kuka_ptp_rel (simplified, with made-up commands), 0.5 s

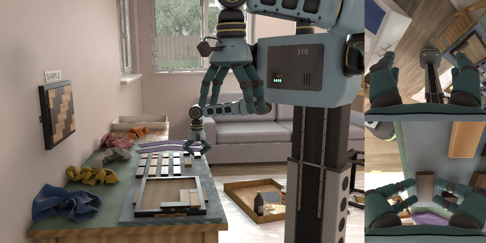R joints -48 4 61 107 42 -84 -15, 38 -537 18, 0 0 -100, 77 -64 0, 29, tips 19 -22 109, 19 23 108, -19 22 109, -19 -22 109. L joints 103 19 -87 63 -82 102 -45, 560 109 396, 0 0 -100, 0 -100 0, 112, tips 19 66 131, 19 -66 131, -19 -66 131, -19 66 131. Torso joints 817. Camera 1074 537 491, -65 -74 -20, -75 66 -2

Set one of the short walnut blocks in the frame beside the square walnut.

R: GRIP(20.4)
R: SET_thumb({thumb_x 0.0, thumb_y 3.5, thumb_z 0.1})
R: SET_index({index_x 0.0, index_y -4.1, index_z 0.1})
R: SET_middle({middle_x 0.0, middle_y -4.6, middle_z 0.1})
R: SET_ring({ring_x 0.0, ring_y 4.5, ring_z 0.2})
L: PTP_REL {A1 0.00, A2 -0.04, A3 -0.01, A4 -0.05, A5 0.00, A6 0.00, A7 -0.01}
